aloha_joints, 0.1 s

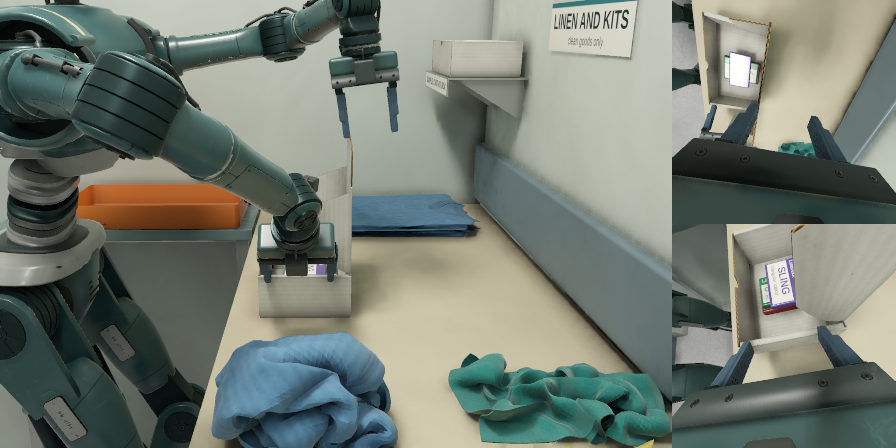R joints 91 55 -122 112 -61 29 -60, 389 -118 81, 2 67 -74, 100 -1 1, 90. L joints 98 11 -81 77 89 -99 -25, 510 3 298, 13 0 -99, 99 -2 13, 70. Torso joints 418. Base. Camera 410 -1098 455, 4 96 -28, 100 -4 0
[1.716, 0.186, -1.418, 1.344, 1.553, -1.725, -0.433, 0.64, 1.589, 0.960, -2.136, 1.961, -1.072, 0.504, -1.048, 0.81, 0.418, 0.000, 0.000, 0.000]

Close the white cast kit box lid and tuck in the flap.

[1.701, 0.214, -1.416, 1.439, 1.553, -1.725, -0.369, 0.64, 1.580, 0.940, -2.148, 1.946, -1.083, 0.498, -1.037, 0.81, 0.417, 0.000, 0.000, 0.000]
